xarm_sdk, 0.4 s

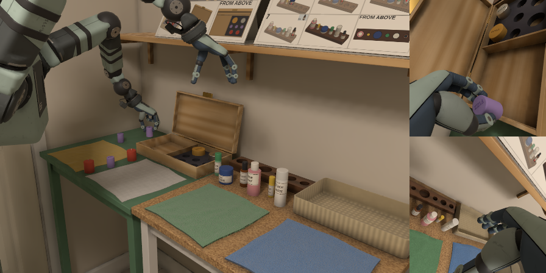R 556 -108 1177, 0 0 -100, 100 0 0, 81, tips 13 -10 103, 18 89 104, 3 90 105, -11 90 102. L 458 453 882, 1 0 -100, -99 11 -1, 21, tips 13 -22 104, 20 -56 105, 5 -56 105, -8 -34 50. Base. Camera 280 -1015 1339, 26 91 -32, 96 -27 1
right.set_servo_cartesian([555.8, -108.5, 1176.6, -179.8, 0.1, 90.0])
right.set_gripper_position(850)
right.move_thumb(12.5, -10.3, 103.3)
right.move_index(17.8, 89.0, 104.3)
right.move_middle(3.3, 89.6, 105.3)
right.move_ring(-10.6, 89.9, 102.2)
left.set_servo_cartesian([457.6, 452.6, 882.4, -179.4, 0.2, -96.0])
left.set_gripper_position(226)
left.move_thumb(12.6, -22.1, 104.4)
left.move_index(20.3, -56.2, 105.3)
left.move_middle(4.9, -56.1, 104.9)
left.move_ring(-8.3, -34.3, 50.2)
base.move(0.0, 0.0, 0.0)

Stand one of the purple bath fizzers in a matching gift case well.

right.set_servo_cartesian([555.1, -108.1, 1177.0, -179.9, 0.0, 90.0])
left.set_servo_cartesian([515.9, 368.5, 882.9, -179.4, 0.1, -96.1])
left.set_gripper_position(68)
left.move_thumb(13.6, -34.6, 101.4)
left.move_index(19.3, -49.9, 103.6)
left.move_middle(4.8, -52.0, 103.8)
left.move_ring(-8.3, -34.8, 48.1)
